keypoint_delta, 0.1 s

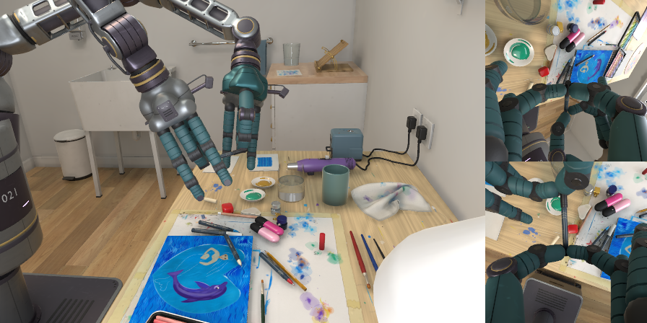R -114 364 893, 40 90 15, 20 7 -98, 2, tips 0 -17 208, 37 139 226, 0 13 211, -37 124 232. L -15 348 921, -7 79 -61, 12 -60 -79, 3, tips 0 20 209, 37 -124 232, 0 -12 211, -37 -124 232. Camera 514, -2 38 92, 100 4 0

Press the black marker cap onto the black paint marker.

R501499500500500496499499504t500506497i500503498m500489494r500500500 L497500499497503504498497497t500486491i500499500m500519489r500499500
